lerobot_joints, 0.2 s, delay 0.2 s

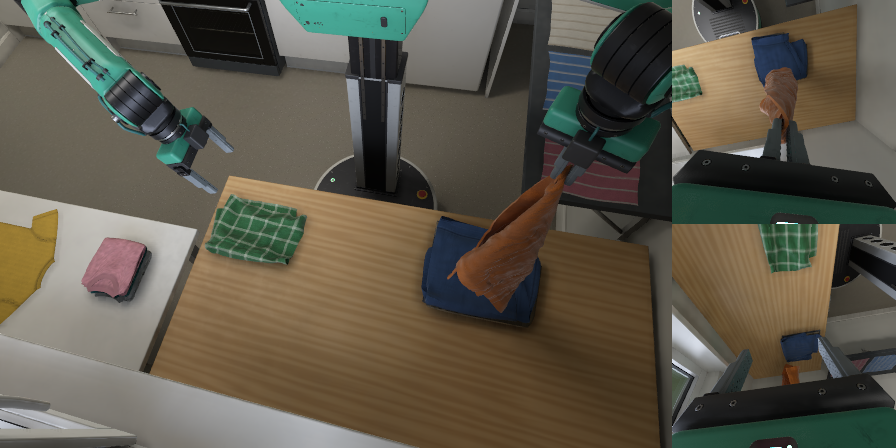R joints 88 61 -92 119 101 -67 -35, 499 -201 1267, 0 40 -91, -100 -1 0, 90. L joints 99 66 -75 105 100 -112 19, 520 401 1452, 0 1 -100, 38 92 1, 8. Torso joints 928. Base. Camera 896 216 1984, -40 -19 -90, -24 97 -9
{"right_j1.pos": 87.7, "right_j2.pos": 60.6, "right_j3.pos": -91.9, "right_j4.pos": 118.7, "right_j5.pos": 100.6, "right_j6.pos": -67.2, "right_j7.pos": -35.4, "right_grip.pos": 82, "left_j1.pos": 99.1, "left_j2.pos": 66.3, "left_j3.pos": -74.6, "left_j4.pos": 105.1, "left_j5.pos": 99.7, "left_j6.pos": -112.3, "left_j7.pos": 18.7, "left_grip.pos": 7, "t1.pos": 928.3, "forward.pos": 0.0, "left.pos": 0.0, "turn_left.pos": 0.0}

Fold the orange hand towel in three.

{"right_j1.pos": 84.8, "right_j2.pos": 61.5, "right_j3.pos": -91.0, "right_j4.pos": 117.4, "right_j5.pos": 103.0, "right_j6.pos": -62.1, "right_j7.pos": -38.9, "right_grip.pos": 82, "left_j1.pos": 102.5, "left_j2.pos": 60.3, "left_j3.pos": -79.8, "left_j4.pos": 107.3, "left_j5.pos": 102.0, "left_j6.pos": -108.5, "left_j7.pos": 18.0, "left_grip.pos": 8, "t1.pos": 929.1, "forward.pos": 0.1, "left.pos": 0.0, "turn_left.pos": 0.0}
